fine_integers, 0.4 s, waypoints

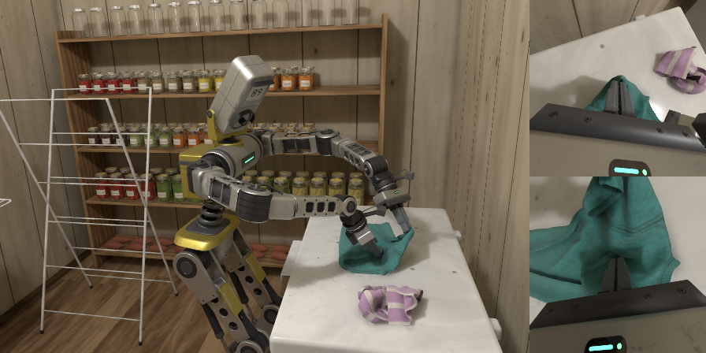R 566 -104 883, 42 38 -83, 48 -86 -15, 2. L 651 -82 963, 51 -38 -78, -51 -85 8, 2. Base. Camera 724 -1401 1535, -35 89 -30, 93 36 -4
56596,-10379,88291,-26820,-6349,-7449,205,65064,-8215,96257,26561,-6993,9046,205,0,0,0

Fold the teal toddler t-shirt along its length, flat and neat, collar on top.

57363,-11147,88721,-27119,-5813,-7361,33,65073,-8212,96254,26561,-6971,9049,0,-2,5,-3
